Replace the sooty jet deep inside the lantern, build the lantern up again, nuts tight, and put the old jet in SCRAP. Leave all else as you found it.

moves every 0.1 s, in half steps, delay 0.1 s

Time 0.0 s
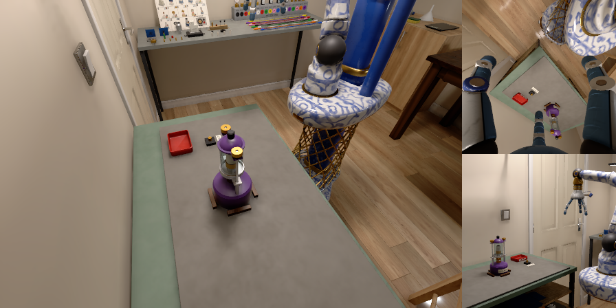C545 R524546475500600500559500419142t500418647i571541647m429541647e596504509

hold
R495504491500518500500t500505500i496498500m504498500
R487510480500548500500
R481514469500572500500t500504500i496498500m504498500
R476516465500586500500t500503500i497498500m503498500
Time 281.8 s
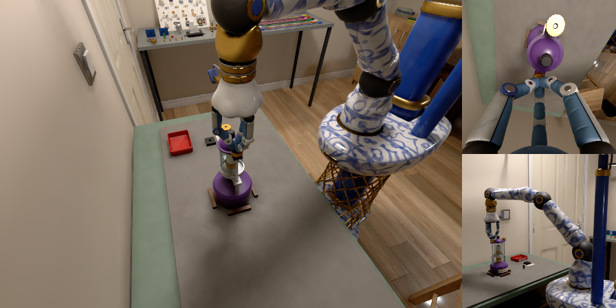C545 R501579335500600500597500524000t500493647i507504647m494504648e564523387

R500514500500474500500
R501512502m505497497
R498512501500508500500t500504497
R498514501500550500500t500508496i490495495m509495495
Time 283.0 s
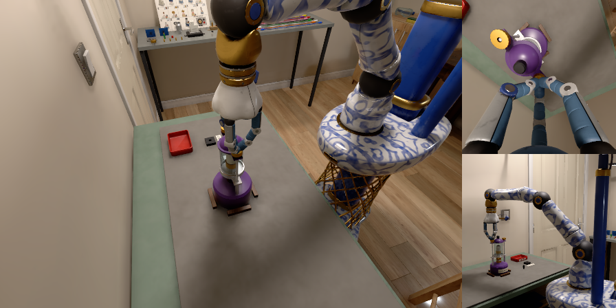C545 R501580335500600500543500410000t500494647i507503647m495504647e568522383

R500514500499624498500
R500514500501626497500
R499514498501624497500e511504478
R499514498499624498500e513502477
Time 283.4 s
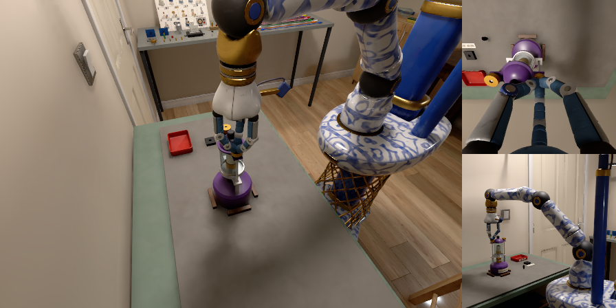C545 R501580335500600500456500410000t500494647i507503647m495505647e569523380

R500514500499624498500
R499514498499626498500
R499514498499624498500i489494494
R499514498499624498500
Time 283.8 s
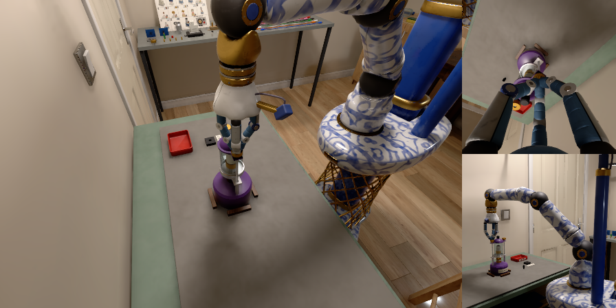C545 R501580335500600500403500477000t500494647i507503647m495505647e571523376

R499514498499626498500
R499514498499626498500
R499514498499624498500
R499514498500624500500
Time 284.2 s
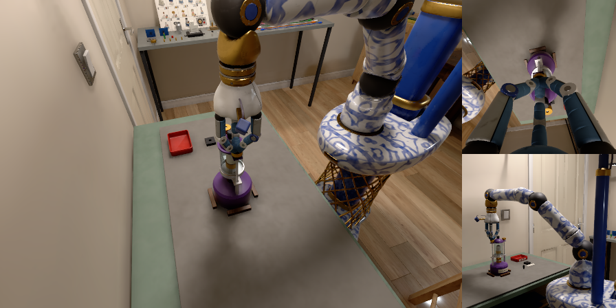C545 R501580335500600499422500562000t500494647i507503647m495505647e573524374

R499514498500626500500
R499514498499624498500
R499514498499624498500
R499514498499624498500
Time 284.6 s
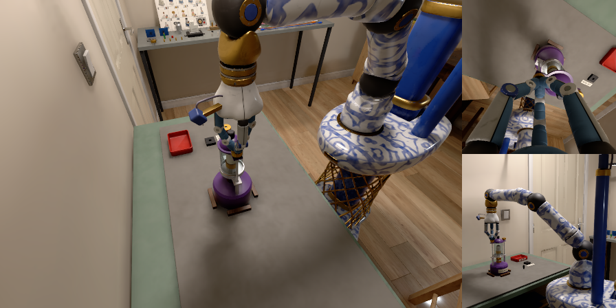C545 R501580335500600499499501600000t500494647i507503647m495504647e574525371

R499514498500618500500
R499514498502576499500
hold
hold
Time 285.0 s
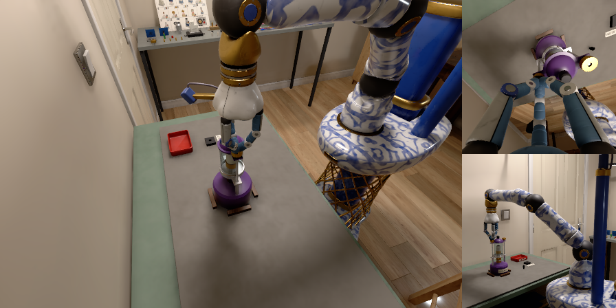C545 R501580335499600500561500580000t500494647i507503647m495504647e575526369

hold
R498504501
R498496501499496498500
R500494500500456500500
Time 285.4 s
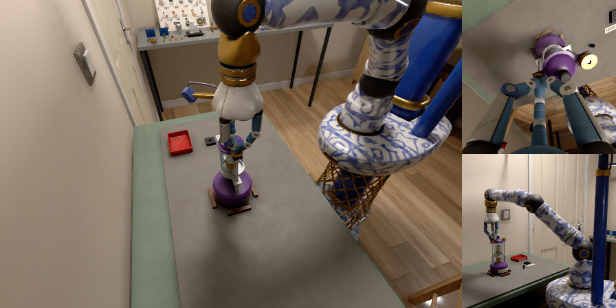C545 R501580335500600500560500580000t500494647i507503647m495504647e575526369

R500494500500410500500i489494494
R500498500500388500500
R498500501500386500500e498496508
R500498500501384502500
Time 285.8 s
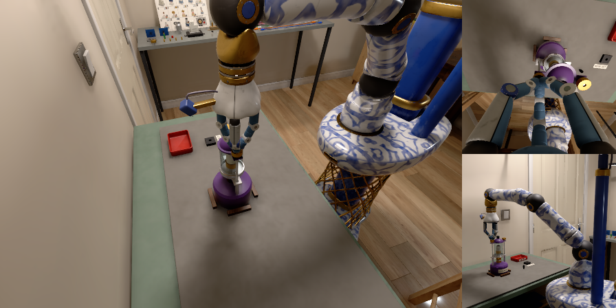C545 R501579335500600500491500600000t500494647i507503647m495504647e574525371

R502498499501384502500
R500500500500384500500
R500500500500384500500t500506498i493497497m506495497
R500500500500384500500
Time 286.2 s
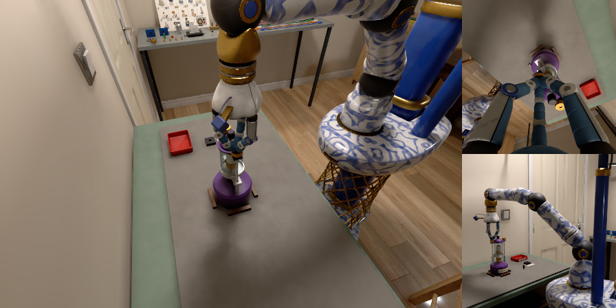C545 R501579335500600500419500558000t500493647i507503647m495504648e573524374

R501500502501382502500t500505497m506496496
R498500501503384501500t500504497i495498497m505496497
R500500500502384499500
R500500500502384499500t500505497i493497496m506496496
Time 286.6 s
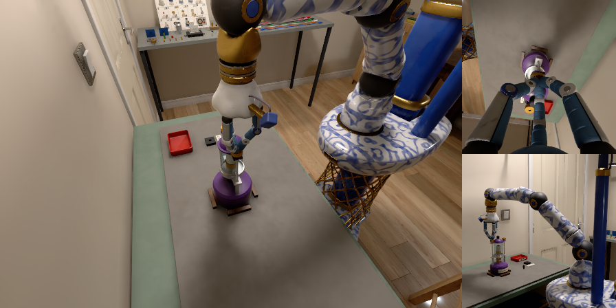C545 R501579335500600500403500476000t500493647i507504648m494504648e571523377

R500500500500384500500
R500500500500384500500
R500500500500384500500i494497497
R501498502501384502500
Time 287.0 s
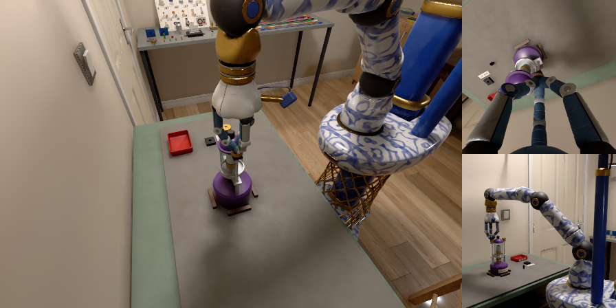C545 R501579335500600500454500411000t500493647i507504647m494504647e569522380

R501498502501384502500
R500500500502384499500
R500502500502384499500
R500500500500384500500
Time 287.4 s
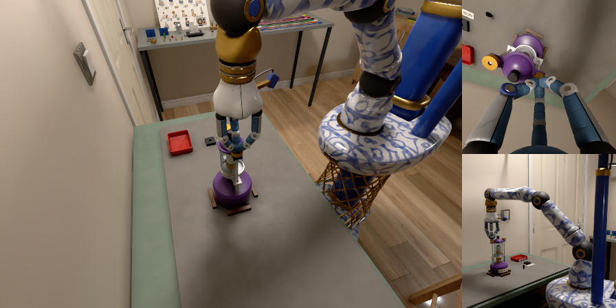C545 R501579335500600500538500407000t500493647i507504647m494504647e567522383

R500498500501384502500
R500500500501384502500
R500500500503384501500
R500500500502384499500
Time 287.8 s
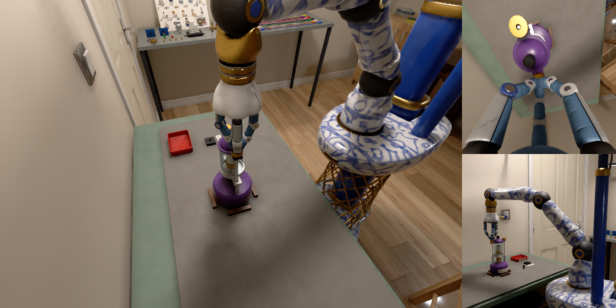C545 R501579335500600500595500468000t500493647i507504647m494504647e566522385

R500502500500392500500t500504498
R500512500500430500500m505497497e500498504
R501522502500474500500e504498500
R502522499
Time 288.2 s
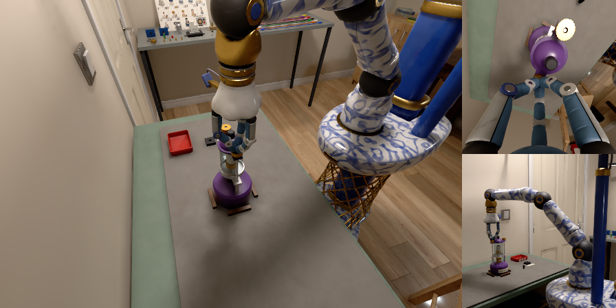C545 R501580335500600500598500520000t500492647i507503647m494504647e565522386

R499524498500508500500t500507497i493497496m507496496
R499526498501548497500t500509496i490495495m510495495
R499526498501592497500
R499526498501614497500t500509496m510494495
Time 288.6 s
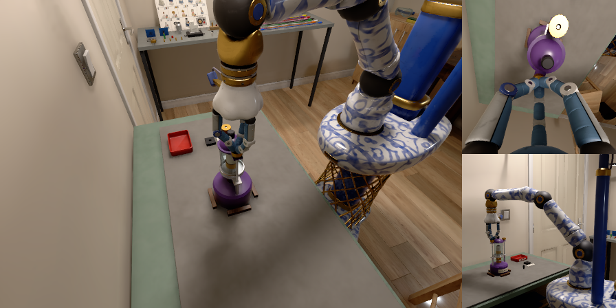C545 R501580335499600500599501487000t500493647i507503647m495504647e566522385

R499526498499618498500
R499526498498620496500i489495495
R499526498500620496500t500510496m511493494
R499526498500620496500
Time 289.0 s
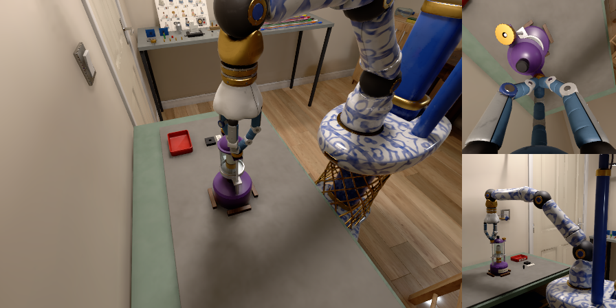C545 R501580335499600499555500416000t500493647i507503647m495504647e568522383

R499526498501618497500
R499526498499618498500
R499526498498620496500
R499526498498620496500
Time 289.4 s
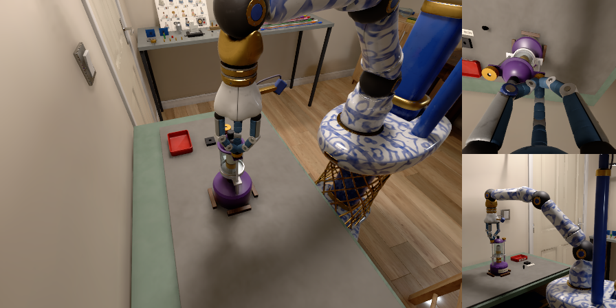C545 R501580335499600499473499404000t500494647i507504647m495504647e570522381

R499526498501618497500
R499526498501620497500
R499526498498620496500
R497526499499620498500
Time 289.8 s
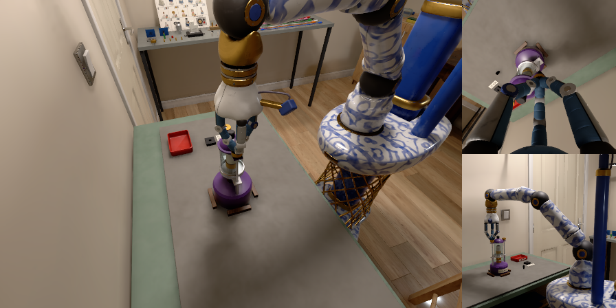C545 R501580335499600499409499458000t500494647i507504647m495505647e571522378

R497526499501618497500
R497526499501618497500i489494494e510508476
R497526499499620498500
R497526499499620498500
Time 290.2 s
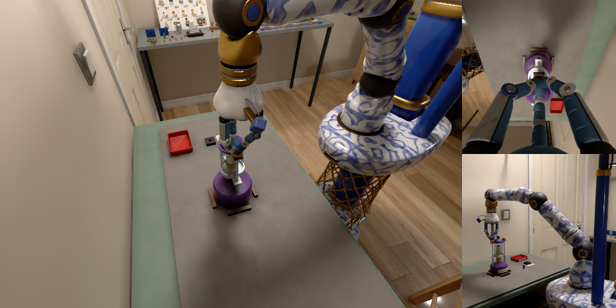C545 R501580335499600499408499540000t500494647i507503647m495505647e573523374

R497526499499620498500
R497526499501620497500
R497528499501620497500
R497528499501618497500
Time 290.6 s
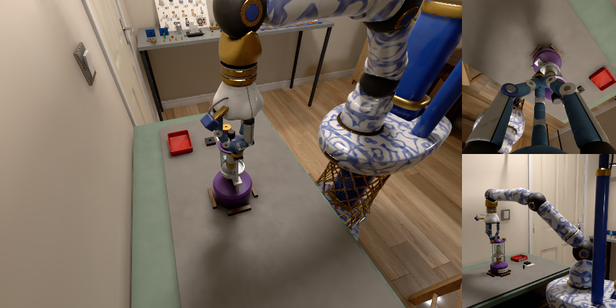C545 R501580335499600499470500596000t500494647i507503647m495504647e574524371

R497528499501620497500
R497528499501620497500
R497528499501612497500
R499528498501572497500
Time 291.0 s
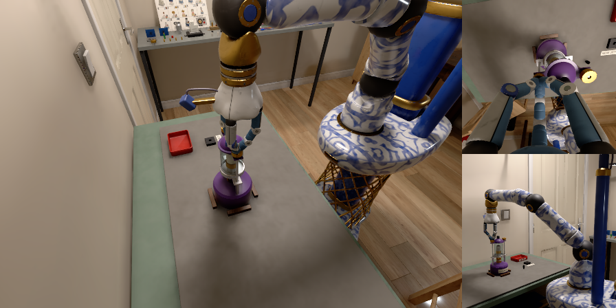C545 R501580335499600499551501586000t500494647i507503647m496504647e575526369

R497526499502530499500
hold
hold
R497512499
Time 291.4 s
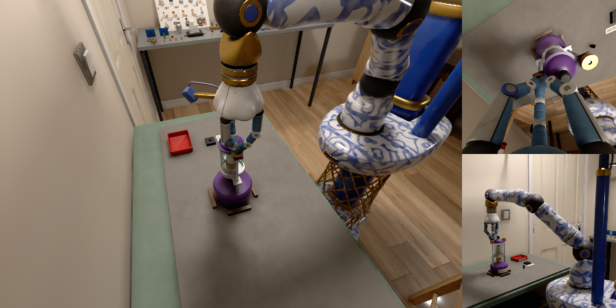C545 R501580335499600499561501579000t500494647i507502647m496504647e576526368

R497496499501498497500
R498480501501476497500
R499466503500450500500
R500464504500428500500
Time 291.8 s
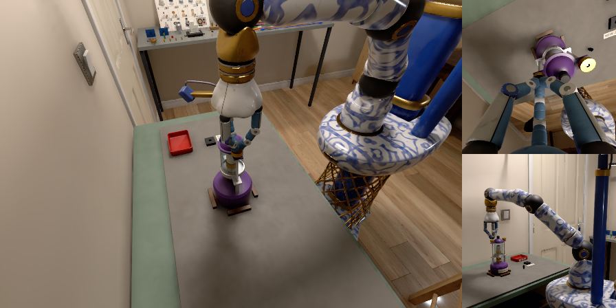C545 R501577335500600500545500589000t500494647i507503647m495504647e574526370

R499468507500418500500
R494474515501414502500
R495478521500414500500
R495482523500414500500
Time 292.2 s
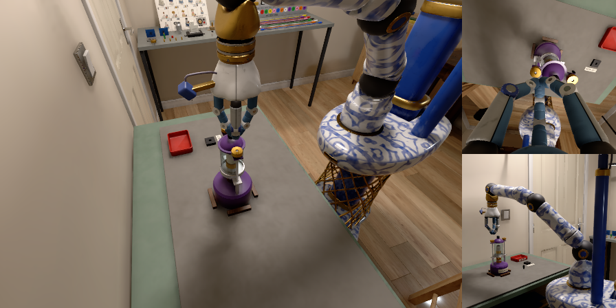C545 R500571338500600500484500599000t500494647i507503647m495504647e572524373

R492488527500414500500t500506497i492496496m507495496
R491496530502412499500i493497497m506495497e499494514
R491502530501412502500t500505498e500490512
R491506530500412500500t500505497m506496496
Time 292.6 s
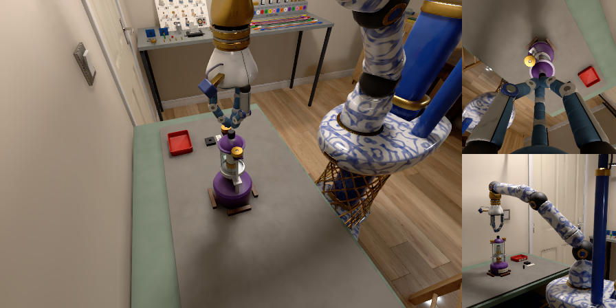C545 R498569344500600500428500570000t500493648i507504648m495505648e571522377

R492508532502412499500t500504498i494497497m505496497
R491510530503414501500
R492514527501414502500t500505497i493497496m506496496
R494516526500412500500
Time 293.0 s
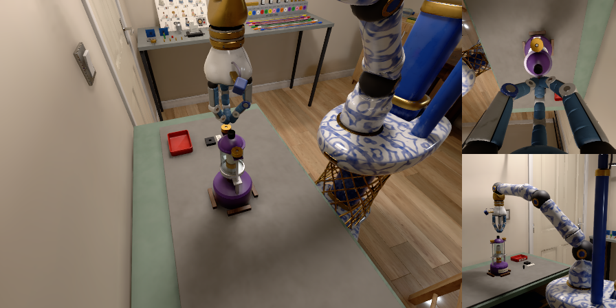C545 R497572350500600500401500513000t500493648i507503648m495505648e571520382

R493516524500412500500
R493520524502412499500
R495522521502416499500
R496522514500432500500i494498497
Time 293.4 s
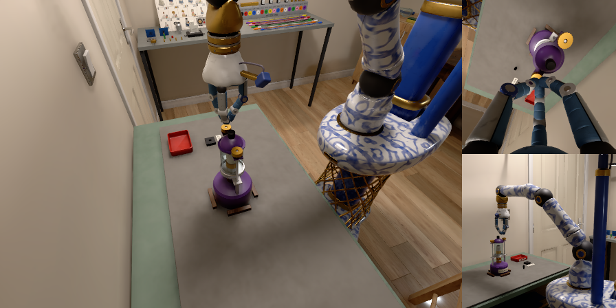C545 R495576355501600500413501451000t500493647i507503647m495505647e571518386

R498518508500454500500m505496497
R499512503501476502500
hold
hold
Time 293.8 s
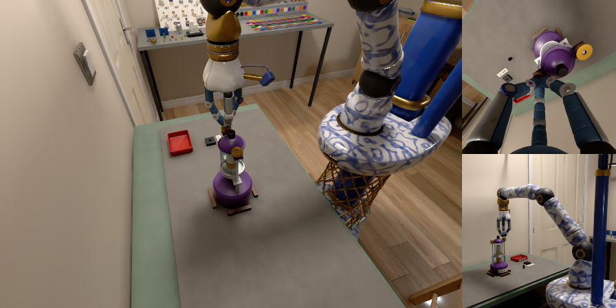C545 R495578356500600500426500433000t500493647i507504648m495505647e571518387

hold
R500500500500458500500
R500500500500414500500
R498500501500396500500t500504498
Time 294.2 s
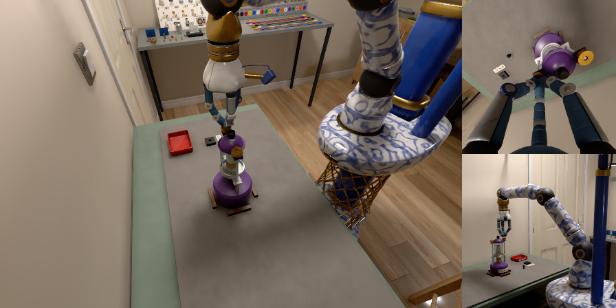C545 R495578356500600500449500414000t500493647i507504648m495505647e570518388

R500500500502396499500
R500502500502394499500
R500502500500394500500
R500502500500396500500
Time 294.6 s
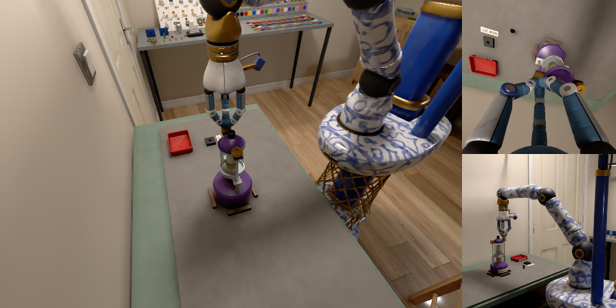C545 R495579356500600500524500403000t500493647i507504647m495504647e569518391

R500500500501396502500
R500500500501396502500
R501500502500396500500
R501500502502396499500
